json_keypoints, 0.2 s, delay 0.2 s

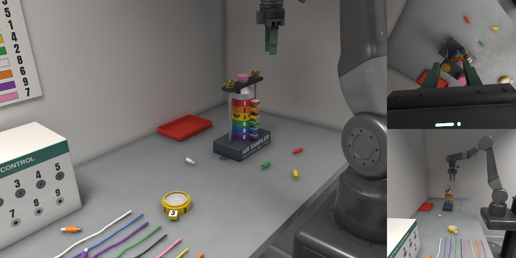R 484 -278 1121, -1 0 -100, -72 70 1, 45. Base. Camera -73 635 1323, 65 -65 -40, -72 -69 -5
{"arm": {"points": [484.7, -278.5, 1241.4, 506.6, -300.9, 1121.2, 460.4, -255.8, 1121.7]}, "base": [0.0, 0.0, 0.000]}

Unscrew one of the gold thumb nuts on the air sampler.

{"arm": {"points": [524.1, -261.8, 1229.7, 523.9, -293.1, 1109.4, 523.9, -228.6, 1109.9]}, "base": [-0.2, 0.0, 0.000]}
